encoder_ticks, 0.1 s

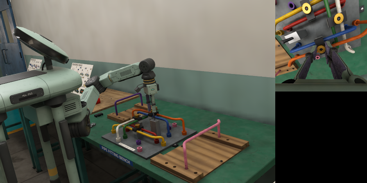R joints -46 105 68 109 68 105 134, 646 -82 134, 0 0 -100, 37 93 0, 24. Torso joints 603. Base. Camera -290 -1213 652, 58 77 -27, 77 -62 -13
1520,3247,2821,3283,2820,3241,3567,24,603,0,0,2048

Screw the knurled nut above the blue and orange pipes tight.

1520,3252,2824,3280,2817,3241,3543,20,603,0,0,2048
